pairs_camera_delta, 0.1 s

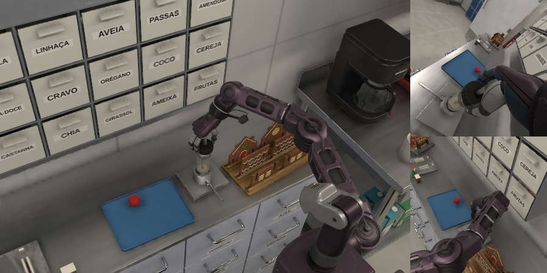R -2 28 1527, -5 68 74, -85 36 -39, 47, tips 11 9 105, 20 68 105, 6 68 105, -9 36 47, -18 35 43. Base. Camera 1322, 6 -68 -73

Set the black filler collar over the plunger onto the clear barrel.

position x=+0 y=+4 z=+4 grip=-15 thumb thumb_x=+3 thumb_y=+24 thumb_z=-4 index index_x=-1 index_y=-11 index_z=-1 middle middle_x=+0 middle_y=-13 middle_z=-3 ring ring_x=+0 ring_y=+1 ring_z=+0 little little_x=+0 little_y=+0 little_z=+0
